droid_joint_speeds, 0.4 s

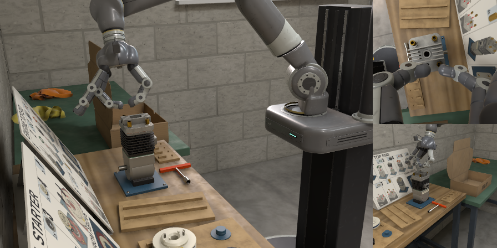R joints 28 32 29 77 -16 90 -18, 663 23 1062, 0 42 -91, 97 -22 -11, 12, tips 0 -19 158, 30 121 160, 0 16 160, -30 124 157. Torso joints 681. Base. Camera 898 1036 1364, -35 -88 -33, -92 38 -2

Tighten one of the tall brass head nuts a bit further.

[0.36, -0.11, 0.41, 0.27, -0.08, -0.12, -1.24, 0.92, 0.000, 0.000, 0.000, 0.000, 0.000, 0.000, 0.000, 0.000, 0.000, 0.000, 0.000, 0.000, -0.002, 0.000, 0.000, 0.000]
